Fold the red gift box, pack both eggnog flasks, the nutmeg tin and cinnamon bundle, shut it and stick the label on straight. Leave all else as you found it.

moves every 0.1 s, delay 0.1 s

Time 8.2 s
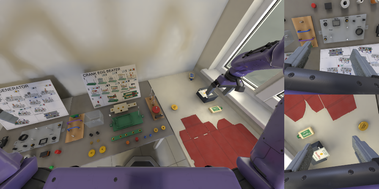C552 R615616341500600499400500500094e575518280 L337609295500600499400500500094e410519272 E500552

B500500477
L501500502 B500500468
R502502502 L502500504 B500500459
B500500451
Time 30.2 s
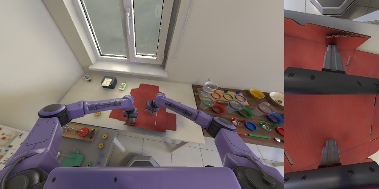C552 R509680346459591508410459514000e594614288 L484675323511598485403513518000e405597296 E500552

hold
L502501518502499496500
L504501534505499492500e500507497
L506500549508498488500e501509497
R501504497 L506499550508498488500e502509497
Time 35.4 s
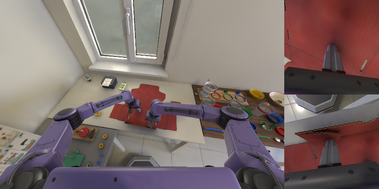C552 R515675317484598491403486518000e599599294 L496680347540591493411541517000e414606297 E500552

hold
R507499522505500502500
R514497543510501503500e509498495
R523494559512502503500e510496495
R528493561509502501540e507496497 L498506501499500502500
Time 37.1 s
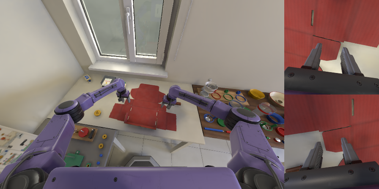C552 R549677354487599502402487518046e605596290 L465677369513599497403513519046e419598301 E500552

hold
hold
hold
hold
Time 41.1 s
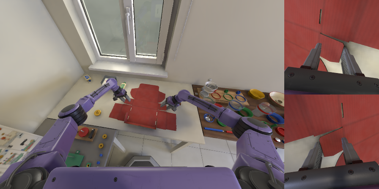C552 R547677355454589510413453518048e613601281 L468677371545589490413546518048e420603300 E500552

R470471506501500506500 L530471493499500495500
R467475506 L533476492
R465482507 L534482493
R462490508e481502517 L537490492
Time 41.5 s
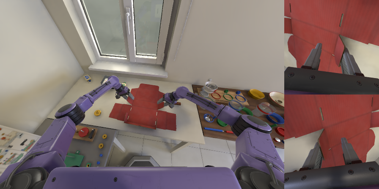C552 R537667357448585511417447518046e612599283 L478667369551585489417552518046e418602299 E500552

R461498508e477507517 L539498492
R462508508 L539507492
R465515507 L535515493
R472521506 L528521494
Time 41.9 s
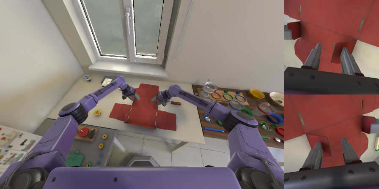C552 R525667359448585511417447518046e605600289 L490667366551585489417552518046e422601301 E500552

R479522504 L521522495
R487519502 L512519497
R493513501 L507514498
R497508500
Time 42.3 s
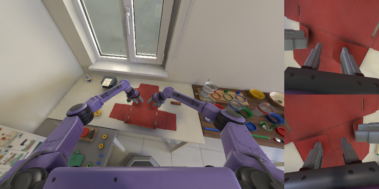C552 R518674361448585511417447517046e598603292 L497674365551585489417553518046e428604301 E500552

hold
hold
hold
R502495499498500492500 L498496500501500506500e499498501
R506488498497500485500 L496490499503500512500
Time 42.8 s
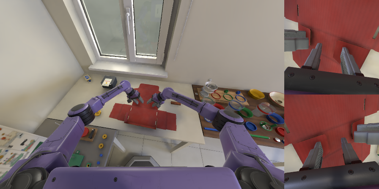C552 R518675361448585511417447517046e597604292 L497675365551585489417552518046e429604301 E500552

R515481497496500478500e495477514 L493486489505499515500
R524478496495500476500 L490486477506499514512
R531483494495500476500 L489489465506499513500
R535490495495500476500 L490490461506499511536e463487494
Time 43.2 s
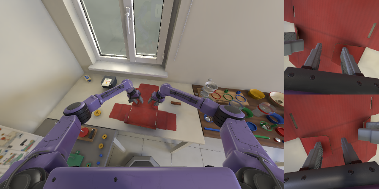C552 R521670360465593507409464519046e595598296 L495671362539592493410540519046e424601301 E500552

R538498506495500475500 L495496463507498511500e473490494
R539503517495500476500 L500502466507498511540
R528503518496500483500 L504506469508499511540
R516502512 L506509472508499511540
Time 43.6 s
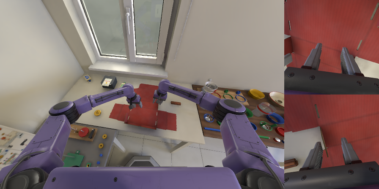C552 R533668361491600502402491520046e592592300 L493670351527596502406526520053e414598300 E500552

L506511478508499511500
L505513483507499512500
L504514489507500512500e516502505
L503514491507500512500e517503505
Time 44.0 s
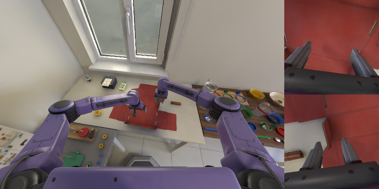C552 R537669364499600500402499520046e589591301 L495673343515598511403512520093e415596301 E500552

L502510495505500509500
hold
L500501499
hold
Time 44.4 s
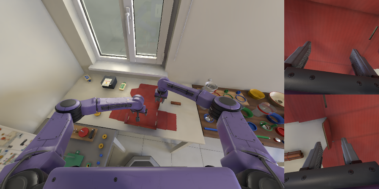C552 R537669364499600500402499520046e589591301 L496676340504598517402500521093e419596302 E500552

hold
hold
R501500500500500499460 L500507500
R501500500500499499460 L501513499
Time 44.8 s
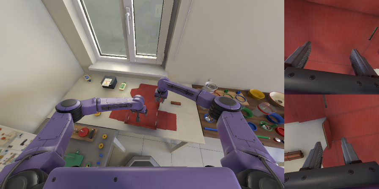C552 R537669364499600500402499520046e589591301 L496677340503598517402500521093e419596302 E500552

R500500500500499500471 L501518499
R500500500 L501517499500499500500
L500512500
hold
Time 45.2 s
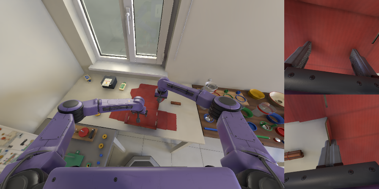C552 R537669364500600500402500520002e589591302 L496680340503598517402500521093e421598302 E500552

R500500500499500500500
hold
hold
R499497497500500500500
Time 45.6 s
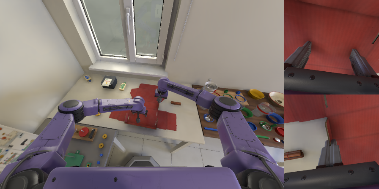C552 R537669364500600501402500520002e589591302 L496680341504598517402500521093e421598303 E500552

R498493492502500499500e510498496
R496488485504500499500
R495485478505500499500
R494485471506500499500
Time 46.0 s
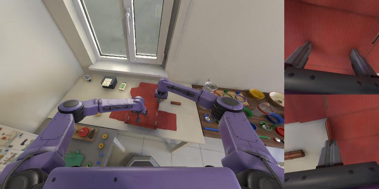C552 R537667362501600505402500520003e592590301 L496680340504599517402500521093e421598302 E500552

R493487467507499499500
R491491463508499499500e523494488
R490496461508499499500e519498489
R489503460508499499500e515502490 L499511501
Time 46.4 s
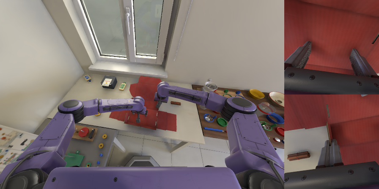C552 R536663354503599516402500521003e599587298 L496680340504599516402500522093e421598302 E500552

R490509462507498499500e510505492
R490514465506498499500
R491517470505498499500
R493518475
